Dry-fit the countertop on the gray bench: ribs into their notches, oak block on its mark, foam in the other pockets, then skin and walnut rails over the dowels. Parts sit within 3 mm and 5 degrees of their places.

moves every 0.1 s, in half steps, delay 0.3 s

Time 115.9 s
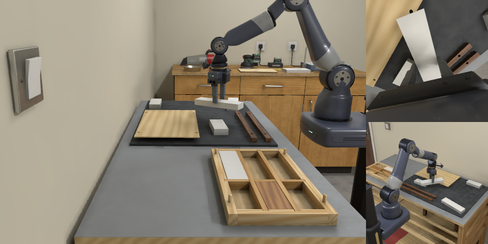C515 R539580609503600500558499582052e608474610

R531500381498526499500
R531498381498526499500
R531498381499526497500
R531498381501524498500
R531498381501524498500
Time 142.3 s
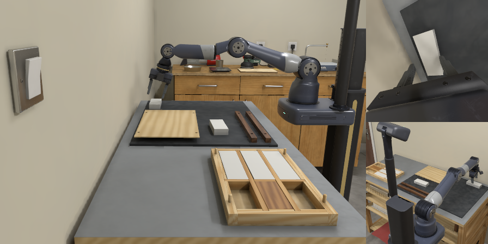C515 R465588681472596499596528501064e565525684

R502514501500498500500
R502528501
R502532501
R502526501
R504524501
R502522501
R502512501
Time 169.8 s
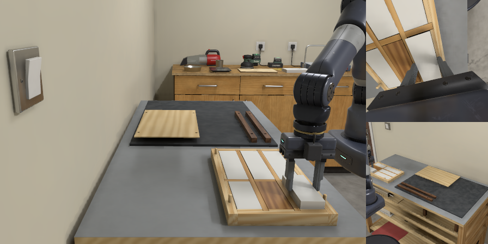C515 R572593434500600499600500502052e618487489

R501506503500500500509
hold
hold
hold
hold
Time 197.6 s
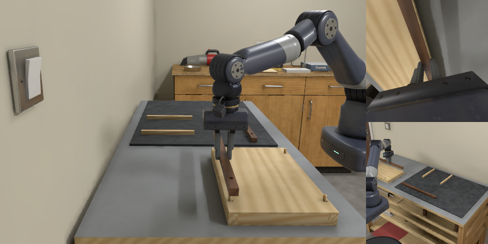C515 R528585462500600500400500499019e596502508

R499518502
R499514502
hold
hold
hold
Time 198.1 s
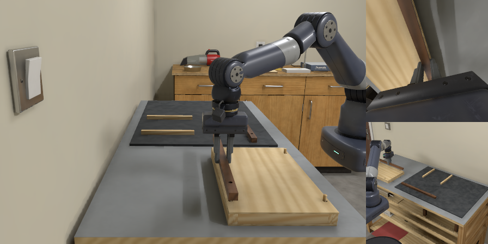C515 R528588462500600500400500499019e595503507

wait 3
R501502503
R501506503500498500500
R501506503
R501504503
R501506503
R501506503
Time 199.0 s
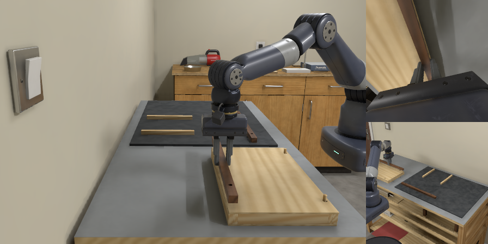C515 R528590462500600500400500498019e595504507

hold
hold
hold
R501498504
R502498505
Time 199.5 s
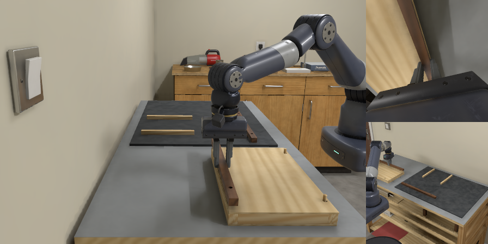C515 R528591462500600500400500498019e594504507

R503498503
R504498501
hold
R502498501
R500498500
hold
R499496502
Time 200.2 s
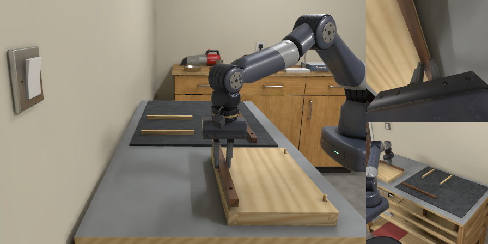C515 R528591462500600500400500498019e594504507

hold
R501498503
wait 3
R501506503
R501516503500500500510
R501514503500500500508
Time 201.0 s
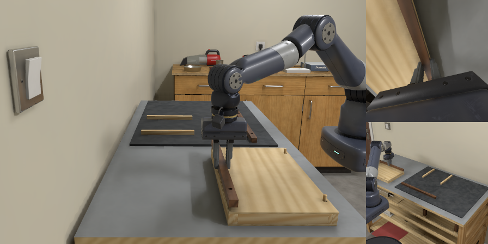C515 R528592462500600500400500498019e594505507

hold
hold
hold
hold
hold
R504472506
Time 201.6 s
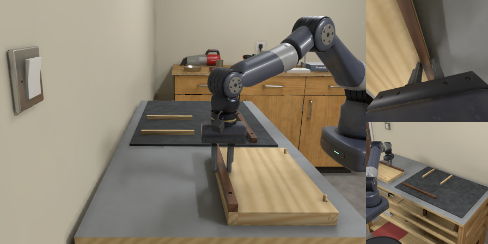C515 R527594462500600500400500498027e594506507

R506448517
R516452555
R526472593
R531486612
R534494617
R533498619
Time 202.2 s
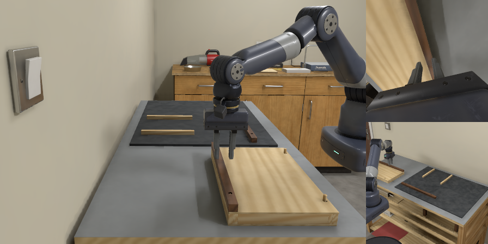C515 R530586470500600500400500498027e596499510

R533498619
R533500619
R534500621
R535498619
R534498617
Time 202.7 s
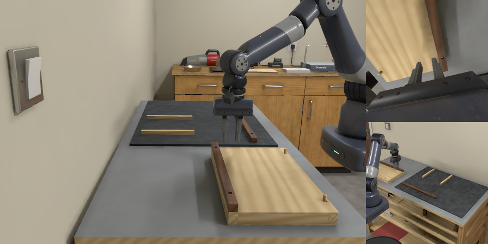C515 R537585498500600499400500498027e604482527

R533498619
R533498619
R531498618
R533500619500500500503
R533500619
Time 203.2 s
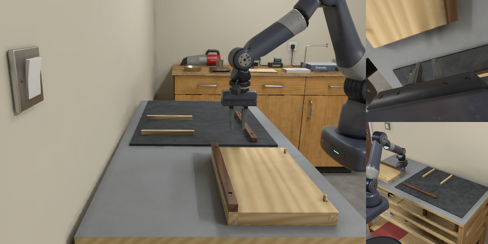C515 R547585530500600499400500498027e612473542

R534498617
R532500616
R531500618
R530500615
R529504607503502499500
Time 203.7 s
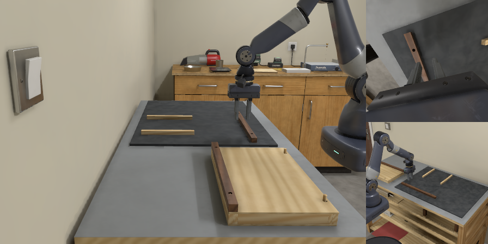C515 R556585562499600499400499498030e618469556

R520518573
R511530540
R503522514
R501508503
hold
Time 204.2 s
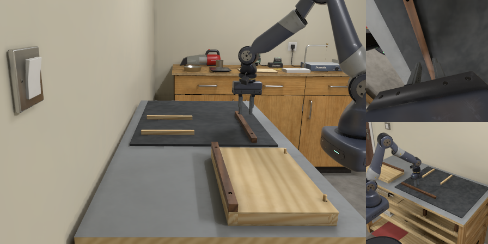C515 R563588591500600499400500499030e620470567

hold
hold
hold
hold
R500500500
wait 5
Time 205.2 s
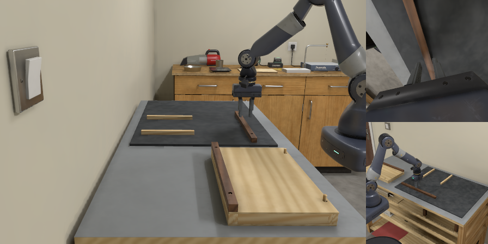C515 R563590591500600500400500499030e618471568

hold
R500514500
R500528500
R500532500
R500528500
R500524500
R502520501
hold
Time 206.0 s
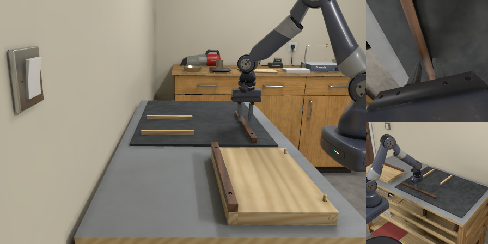C515 R563596591500600500400500499030e615473570

hold
R500500500
R500500500500500500470
hold
hold
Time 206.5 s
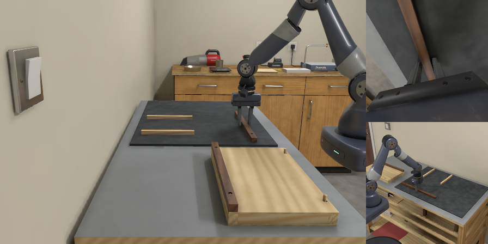C515 R563599592500600500400500499030e613475571

hold
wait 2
R502470501
R503442497
R505424481
R507424458
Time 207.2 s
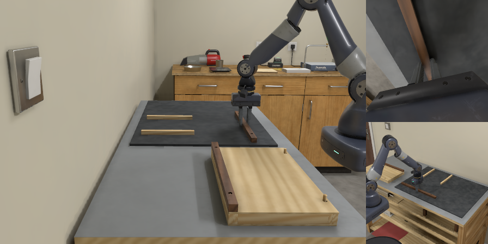C515 R563599592500600500400500499019e613475571

R511450423
R517482391
R519498377
R519500377
R519500377
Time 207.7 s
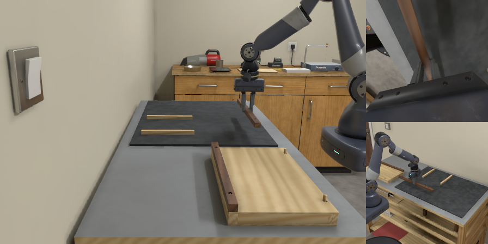C515 R564583582500600500400500499019e624467563

R518500375
R518498377
R518500377
R518500377
R518500377
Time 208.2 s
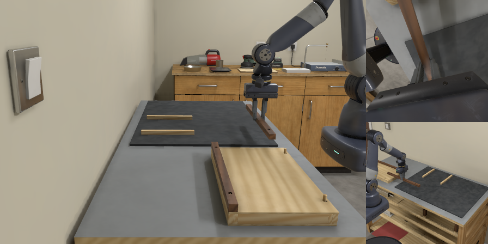C515 R569583548500600500400500499019e629464550

R518498377
R518500375
R516500374
R518500375
R517498378
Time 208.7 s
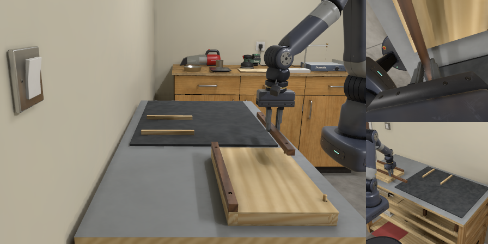C515 R574583515500600500400500499019e630465538

R518498377497502501500
R516502380
R516506387
R509522422
R506534462
